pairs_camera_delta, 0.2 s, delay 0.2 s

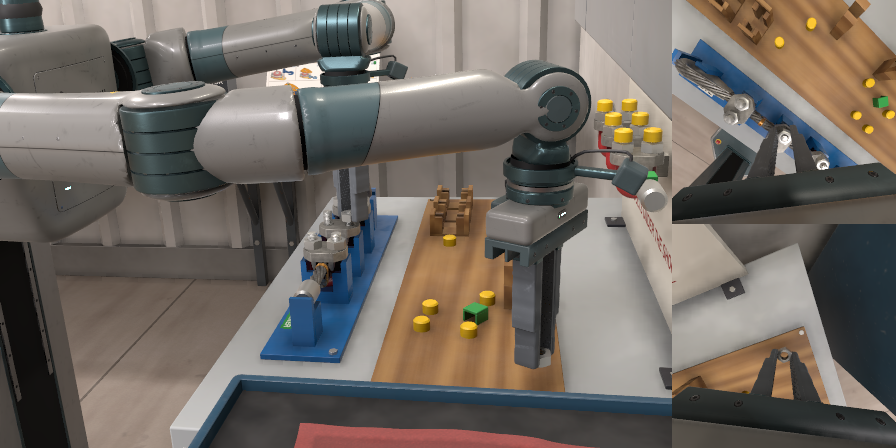R 207 129 799, 6 94 33, -65 28 -71, 23. L 25 -21 1130, 6 94 32, 58 23 -78, 23. Camera 447, -6 -94 -33

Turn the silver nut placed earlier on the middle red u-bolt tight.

R: position x=+0 y=+0 z=+0 grip=-22 | L: position x=+0 y=+3 z=-5 rotation rx=+3.7 ry=+55.3 rz=+19.2 grip=-23
